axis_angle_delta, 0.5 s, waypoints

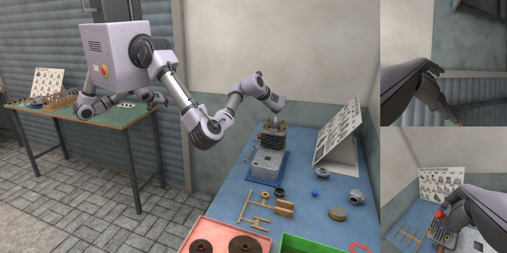R 521 -434 296, 58 42 -69, 48 -87 -13, 3, tips 11 33 124, 21 57 125, 5 45 63, -12 43 56, -28 40 51. L 344 281 170, 24 63 -74, -96 26 -8, 96, tips 15 12 123, 26 -105 124, 5 -106 125, -16 -106 122, -40 -102 103. Base. Camera -464 -997 707, 58 70 -42, 75 -66 -6

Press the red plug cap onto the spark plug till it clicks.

right position: 2.9 0.3 -1.0; rotation: 0.73 -0.64 -0.21 9.2; gripper: 0.0; thumb: 0.6 0.8 -0.2; index: -0.1 -0.9 -0.4; middle: 0.0 0.0 0.0; ring: 0.0 -0.1 0.0; little: 0.0 0.0 0.0
left position: 0.0 0.0 0.0; rotation: -0.60 -0.13 0.79 0.5
base: 0.0 0.0 0.0
